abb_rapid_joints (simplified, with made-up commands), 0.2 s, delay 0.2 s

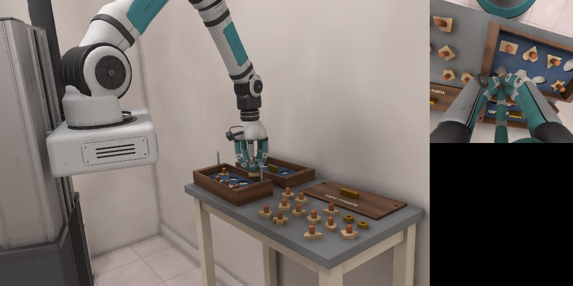R joints -34 40 110 0 30 -37, 471 275 97, -1 -1 -100, 33 94 -1, 9, tips 0 -12 147, 12 -4 146, 7 10 147, -7 10 147, -12 -4 146. Torso joints 751. Base. Camera 136 -840 463, 19 95 -24, 97 -21 -8
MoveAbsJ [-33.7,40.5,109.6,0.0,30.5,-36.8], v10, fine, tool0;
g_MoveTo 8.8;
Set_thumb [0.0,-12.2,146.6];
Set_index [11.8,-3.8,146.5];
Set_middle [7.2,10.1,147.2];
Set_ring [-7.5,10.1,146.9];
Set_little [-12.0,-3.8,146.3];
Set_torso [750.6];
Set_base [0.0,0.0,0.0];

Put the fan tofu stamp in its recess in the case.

MoveAbsJ [-33.6,44.4,108.8,0.3,26.7,-37.1], v80, fine, tool0;
g_MoveTo 0.0;
Set_thumb [0.0,-3.5,141.9];
Set_index [0.0,-0.1,139.8];
Set_middle [-1.0,-1.2,139.7];
Set_ring [0.2,-0.3,139.7];
Set_little [-1.1,-0.1,139.9];
Set_base [-0.1,-0.1,0.0];
